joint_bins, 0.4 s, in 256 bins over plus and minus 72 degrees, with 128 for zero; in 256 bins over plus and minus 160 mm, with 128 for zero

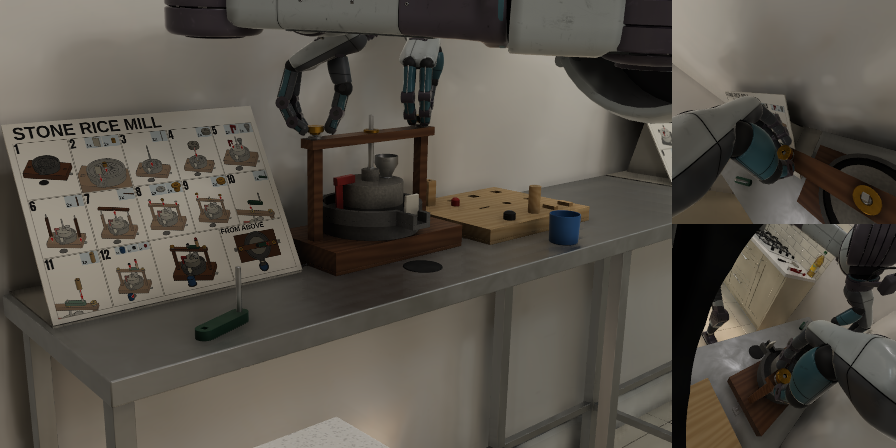R joints 109 38 -74 81 119 -91 -76, 740 -130 239, -1 1 -100, -51 86 1, 26, tips 22 35 153, 34 80 155, 9 81 154. L joints 120 34 -89 108 60 -112 118, 736 120 243, 0 1 -100, -62 -78 -1, 26, tips 22 -35 153, 34 -81 155, 9 -81 155. Torso joints 433. Base. Camera -373 957 419, 76 -60 -25, -62 -78 0

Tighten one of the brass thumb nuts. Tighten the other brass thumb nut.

128 128 128 128 128 128 128 15 128 132 127 127 126 127 128 127 128 133 128 122 128 131 132 130 16 129 122 126 127 130 127 128 131 127 128 128 128 128
